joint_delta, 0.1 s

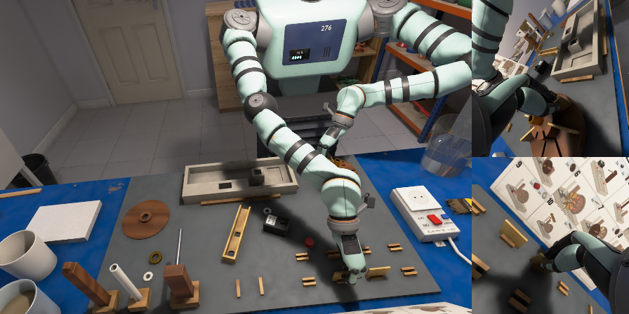R joints 72 11 -56 35 49 -58 62, 682 -55 48, 0 0 -100, 100 0 0, 2, tips 13 33 105, 18 47 106, 4 47 106. L joints 78 41 -100 130 38 -71 104, 333 -2 85, 2 -5 -100, -70 71 -5, 0, tips 13 -33 104, 18 -45 106, 3 -46 105. Torso joints 253. Base. Camera 934 -286 650, -75 1 -66, 7 99 -7

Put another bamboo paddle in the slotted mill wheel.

R501499500497500502498498t500504500i500496500m500496500 L487495496487485507496500t501489496i499508497m501503498 B500500500
